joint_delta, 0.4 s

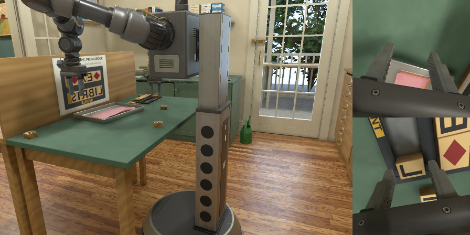R joints 96 59 -120 106 -65 -4 43, 451 -434 44, 0 0 -100, 100 5 0, 49. L joints 120 46 -125 126 -68 8 76, 431 320 182, 0 0 -100, 100 1 0, 51. Torso joints 741. Base. Camera -444 1141 384, 40 -87 -28, -91 -42 -1

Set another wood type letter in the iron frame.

R523522506439478540436505
